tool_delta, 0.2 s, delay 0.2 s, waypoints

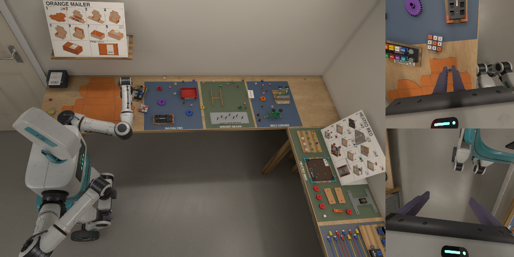R -267 1329 344, 0 100 0, -8 0 100, 128. L -274 1491 1023, -1 100 0, 15 0 -99, 14. Base. Camera 2394, 8 86 51, 100 -10 0

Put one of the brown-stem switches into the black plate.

R500500500 L557522499500501503486 B500500500
